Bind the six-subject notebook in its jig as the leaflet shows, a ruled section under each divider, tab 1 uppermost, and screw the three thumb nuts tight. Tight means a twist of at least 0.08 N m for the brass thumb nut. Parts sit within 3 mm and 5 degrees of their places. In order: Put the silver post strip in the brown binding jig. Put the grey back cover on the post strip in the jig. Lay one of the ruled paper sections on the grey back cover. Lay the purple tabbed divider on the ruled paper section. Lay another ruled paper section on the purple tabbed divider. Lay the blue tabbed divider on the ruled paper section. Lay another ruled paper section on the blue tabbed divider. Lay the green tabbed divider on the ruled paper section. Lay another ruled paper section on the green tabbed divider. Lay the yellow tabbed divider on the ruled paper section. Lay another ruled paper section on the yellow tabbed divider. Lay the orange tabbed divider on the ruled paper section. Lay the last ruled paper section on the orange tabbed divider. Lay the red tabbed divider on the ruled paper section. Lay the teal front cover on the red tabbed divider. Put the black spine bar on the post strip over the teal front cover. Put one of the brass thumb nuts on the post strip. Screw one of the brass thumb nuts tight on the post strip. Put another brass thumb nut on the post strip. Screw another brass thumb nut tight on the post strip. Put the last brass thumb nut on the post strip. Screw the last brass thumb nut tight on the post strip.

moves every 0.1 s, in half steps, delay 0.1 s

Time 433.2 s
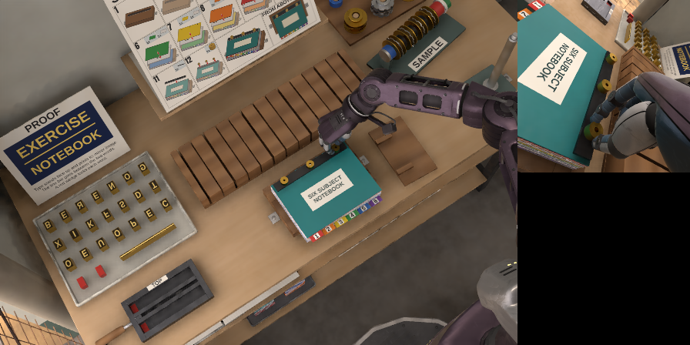C567 R518829399499600499408498461002t506528604i519548606m506538558r492535552l482534547e595768381

Ri497488495
hold
hold
Rt504498500i499503500
Rt503495500i499506500
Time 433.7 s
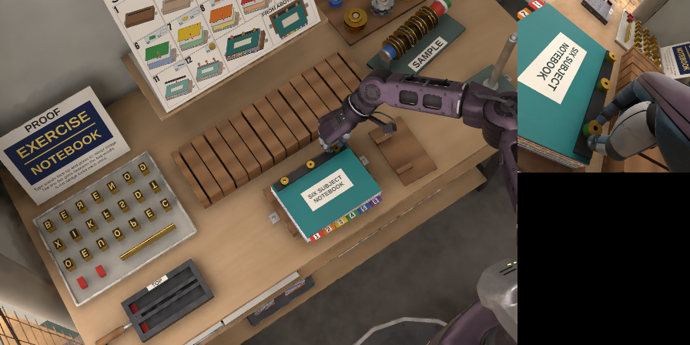C567 R518829399499600499408498461005t511526604i514549605m506538558r492535552l482534547e595768381

Rt501495500
Rt497497500i503503500
Rt491501500i508499500
Rt488505500i511495500
Rt491507499i509494499
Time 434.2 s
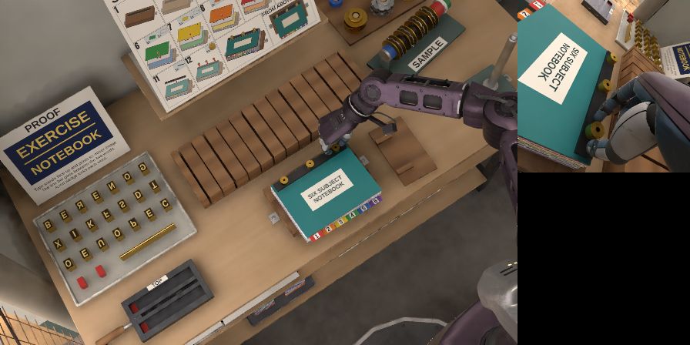C567 R519829399499600499408498461011t507522604i519554605m506538558r492535552l482534547e595768381

Rt498508499i503492499
Rt505510499i496490498
Rt510512498i493487496
Rt511508499i494490496
R500500497
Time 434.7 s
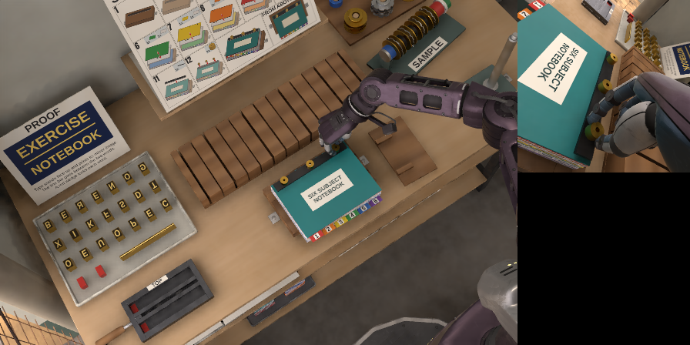C567 R518829399499600499408498461000t503530604i522546605m506538558r492535552l482534547e595768381

Rt511507498i496491496
Rt511508497i496490495
Rt511509497i496490495
Rt511510497i496489495
Rt510511496
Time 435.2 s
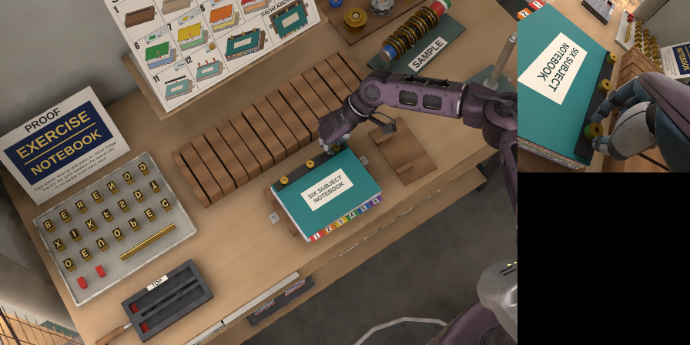C567 R518830399499600499408498461003t507528604i519548605m506538558r492535552l482534547e595768381

Rt510512496i498488495
hold
Rt504499500i498501500
Rt503496500i498504500
Rt502495500i498505500
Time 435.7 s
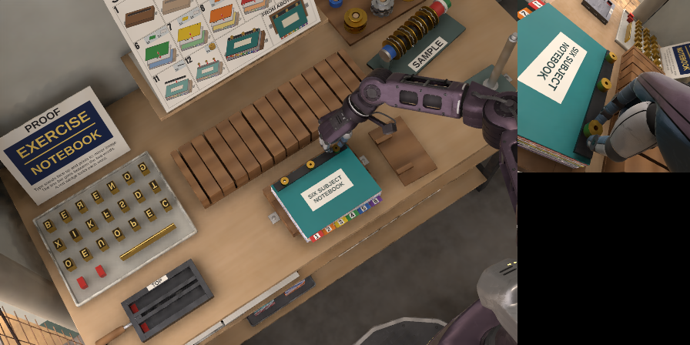C567 R519830399499600499408498461005t511526604i514550605m506538558r492535552l482534547e595768381

Rt499496500i501504500
Rt493499500i506501500
Rt489503500i511497500
Rt489506500i511494500
Rt495508499i506493499
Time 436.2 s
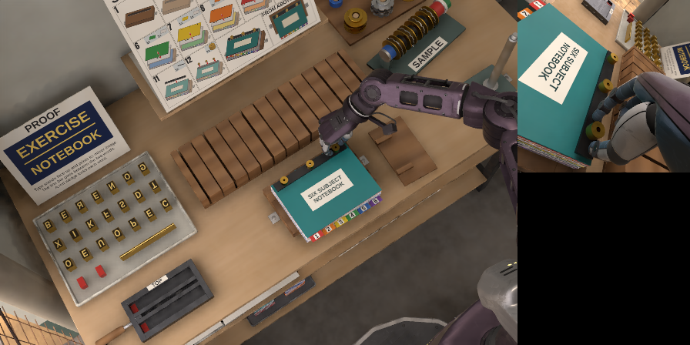C567 R519830399499600499408498461010t505522604i521553605m506538558r492535552l482534547e595768381

Rt502510499i498491498
Rt509512498i494488496
Rt510512498i493488496
Rt511507499i495491497
Ri495491496
